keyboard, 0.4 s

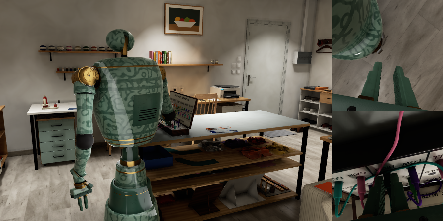R 32 537 2075, 62 74 24, -36 1 93, 10. L -467 850 1361, 13 98 -13, -72 0 -70, 20. Base. Camera 1404, 0 20 98, 100 -1 0

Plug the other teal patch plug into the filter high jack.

R> d1 r4 z15
